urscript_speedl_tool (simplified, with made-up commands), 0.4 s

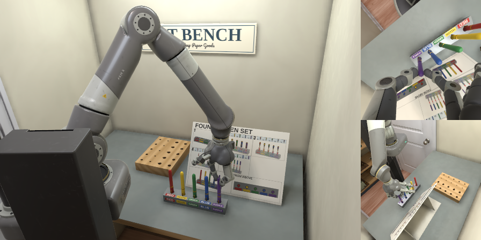R 105 719 885, -2 100 5, -54 -5 84, 13, tips 0 -19 176, 30 125 157, 0 17 178, -30 125 157. Base. Camera 875, -3 45 89, 100 6 0

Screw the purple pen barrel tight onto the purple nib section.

speedl(in_tool([0.001, 0.001, 0.002, 0.01, -0.06, 1.05]), a=5)
rq_move(255)
set_thumb([0.000, 0.015, -0.007])
set_index([0.000, -0.019, 0.014])
set_middle([0.000, -0.022, -0.011])
set_ring([0.000, -0.012, 0.012])
set_base([0.000, 0.000, 0.000])
